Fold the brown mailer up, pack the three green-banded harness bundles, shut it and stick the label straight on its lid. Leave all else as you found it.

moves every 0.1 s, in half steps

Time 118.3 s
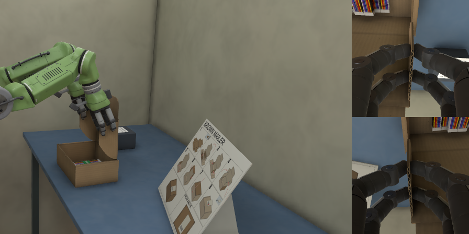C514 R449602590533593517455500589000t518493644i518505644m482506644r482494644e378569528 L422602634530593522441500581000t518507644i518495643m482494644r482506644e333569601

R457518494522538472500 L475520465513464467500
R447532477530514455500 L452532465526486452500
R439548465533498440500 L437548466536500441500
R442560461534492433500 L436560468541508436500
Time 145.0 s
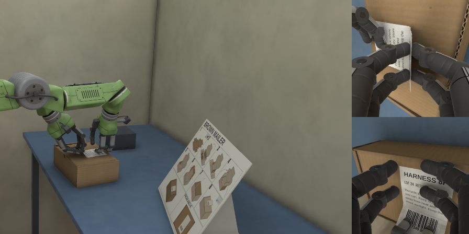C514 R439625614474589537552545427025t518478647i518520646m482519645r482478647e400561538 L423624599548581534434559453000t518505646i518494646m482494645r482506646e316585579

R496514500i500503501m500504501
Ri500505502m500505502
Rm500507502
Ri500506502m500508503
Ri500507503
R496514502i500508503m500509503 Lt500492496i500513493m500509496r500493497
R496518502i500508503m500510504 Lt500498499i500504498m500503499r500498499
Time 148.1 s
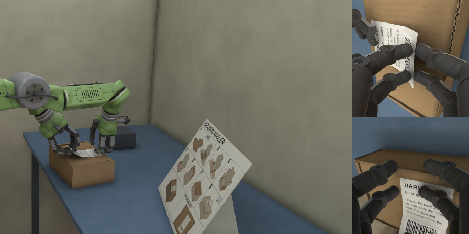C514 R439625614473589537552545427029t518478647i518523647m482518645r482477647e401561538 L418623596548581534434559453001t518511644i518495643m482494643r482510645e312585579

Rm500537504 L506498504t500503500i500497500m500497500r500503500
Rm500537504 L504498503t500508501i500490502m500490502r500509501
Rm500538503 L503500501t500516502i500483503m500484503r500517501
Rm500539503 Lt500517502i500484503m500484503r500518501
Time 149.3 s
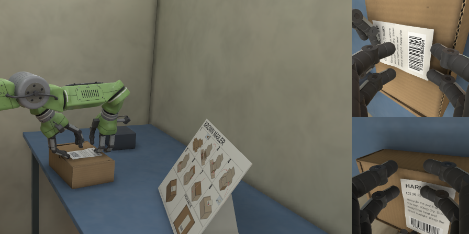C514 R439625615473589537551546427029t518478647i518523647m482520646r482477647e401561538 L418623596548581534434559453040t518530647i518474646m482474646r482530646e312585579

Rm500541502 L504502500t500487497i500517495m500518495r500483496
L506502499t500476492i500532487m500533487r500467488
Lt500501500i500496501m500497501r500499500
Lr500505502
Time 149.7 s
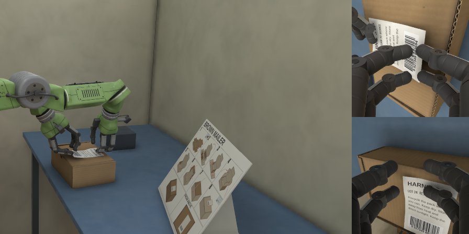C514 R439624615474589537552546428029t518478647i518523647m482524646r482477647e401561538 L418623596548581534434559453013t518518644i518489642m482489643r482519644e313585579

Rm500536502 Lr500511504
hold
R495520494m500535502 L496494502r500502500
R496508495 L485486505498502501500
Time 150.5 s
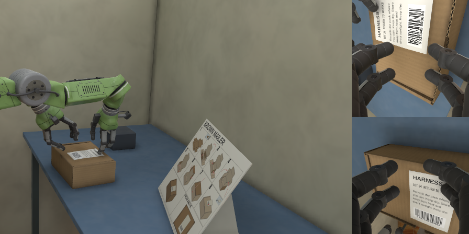C514 R439620615473589536552545427029t518478647i518523647m482552649r482477647e401559538 L411618603547583531432556452042t518529646i518471646m482471647r482529647e307584580

R475478474502504499500m500501500 L455484550t500513500i500486500m500486500r500514500
R451484461m500478499 L459486553498500505500i500490500r500510500
R431494453500500500500m500472498 L462486556t500505500
R426502451m500476497 L468484559497498504500
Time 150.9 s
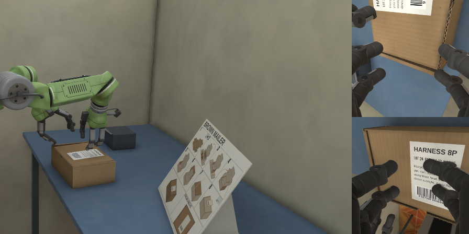C514 R429617607475589538551545427029t518478647i518523647m482532648r482477647e392561530 L402615614544584530431554452065t518540646i518460646m482460647r482540647e302582579

R436512459m500486498 L476484562498498505500
R455524470 L484482565498500505500
R474532482 L490480567500500504500
R487534491 L493480565500500504500
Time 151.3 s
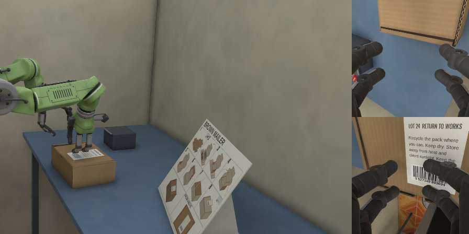C514 R421622601475589537551545427029t518478647i518523647m482523647r482477647e383563523 L399612627542586529429550451065t518541646i518459646m482459647r482541647e304581580

R494530496 L495480564497500504500
R497522499 L498478561497500504500
R499516498 L496480553
R497516499m500501500 L498484538499500503500
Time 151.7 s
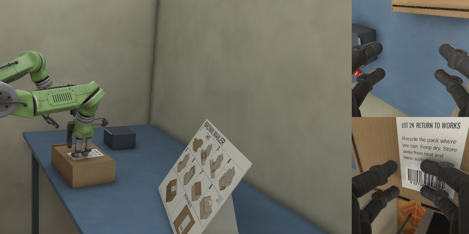C514 R421626601475589537551545427025t518478647i518519645m482520646r482477647e383565522 L398608639540588527428548450065t518541646i518459646m482459647r482541647e311579584

R497514499 L499492527
Ri500505502m500504501e500556500 Le517514512
R496506500i500506503m500505502 L500500504501500502500
R496494500i500507503m500506502e500530500 Le503512501
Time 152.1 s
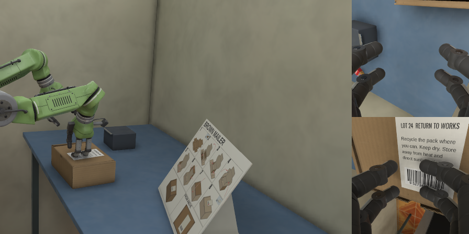C514 R421626601475589537551545426025t518478647i518519645m482520646r482477647e383572522 L399607641539588526427547450065t518541646i518459646m482459647r482541647e313579586

R496480500i500508503m500506502
R496464497i500507502m500505501
R501444497499500498500t500495500i500506500m500504500r500496500 L496498497
R509426496494500496500t500490500i500508499m500508500r500490500
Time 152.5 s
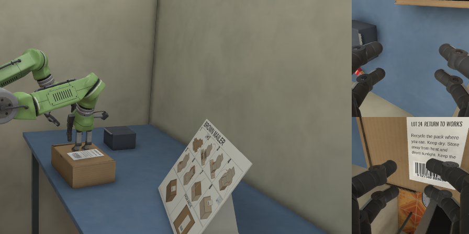C514 R421617601475590537551544426036t518475647i518527648m482526647r482476647e383570522 L398607641539588526427547450065t518541646i518459646m482459647r482541647e313579586

R532418493488500494500t500485500i500511499m500512500r500485500
R566418486487500491500t500486499i500513499m500513499r500485499
R592426483487500491500t500490500
R603432480484500490500i500505500r500495500
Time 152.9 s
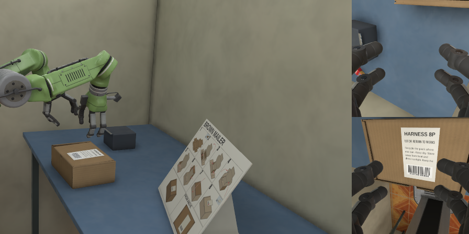C514 R433603599480593530553536423063t518461646i518539647m482539647r482461646e391559528 L398607642539588526427547450065t518541646i518459646m482459647r482541647e313579586

R593442480484500490500r500498500
R569452483487500491500m500501500
R542470487489500492500
R517486494
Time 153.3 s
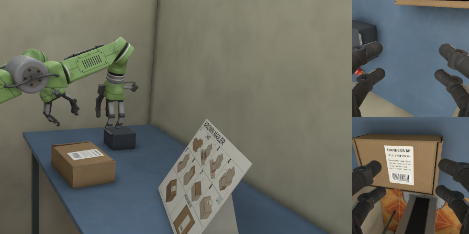C514 R449593596486597520555524420066t518459647i518541647m482541646r482459647e400549533 L399607641539588527427547450065t518541646i518459646m482459647r482541647e313579586

hold
R497498499
hold
hold
hold
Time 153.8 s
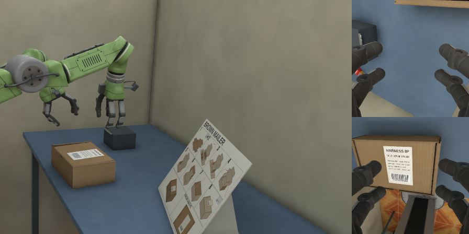C514 R449593596486597520555524420066t518459647i518541647m482541646r482459647e401549534 L398607641539588526427547450065t518541646i518459646m482459647r482541647e313579586

L496498497
hold
hold
hold
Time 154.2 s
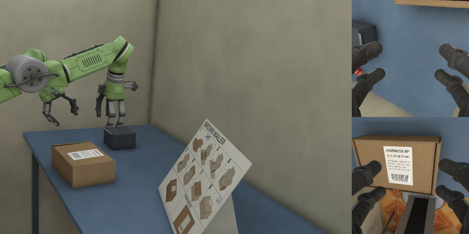C514 R449593596486597520555524420066t518459647i518541647m482541646r482459647e400549534 L398607641539588526427547450065t518541646i518459646m482459647r482541647e313579586

hold
hold
hold
hold
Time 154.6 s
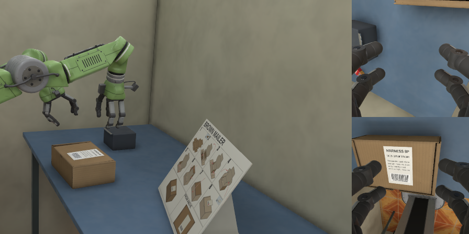C514 R449593596486597520555524420066t518459647i518541647m482541646r482459647e401549534 L398607641539588526427547450065t518541646i518459646m482459647r482541647e313579586

hold
hold
hold
hold
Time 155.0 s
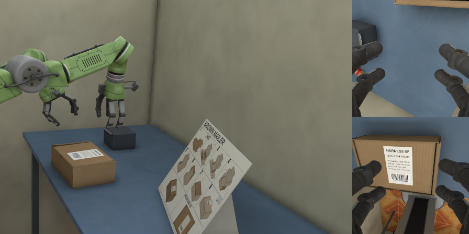C514 R449593596486597520555524420066t518459647i518541647m482541646r482459647e401549534 L398607641539588526427547450065t518541646i518459646m482459647r482541647e313579586

done
